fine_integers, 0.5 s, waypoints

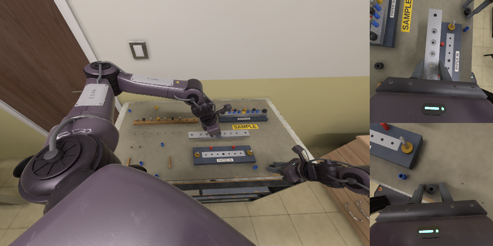R 549 -168 30, 22 45 -87, 90 -44 0, 41. L 506 118 120, 31 -39 -87, -78 -62 0, 36. Base. Head 36 50. Camera 119 46 625, 52 38 -77, 59 -81 0
54944,-16800,2998,-23669,-14815,-6355,4080,50605,11820,12006,25527,-12271,6833,3591,0,0,0,6283,8678

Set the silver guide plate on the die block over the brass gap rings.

54926,-16881,2989,-23671,-14816,-6355,4080,46451,5362,9961,25461,-12311,6836,2575,2,-5,0,6274,8682
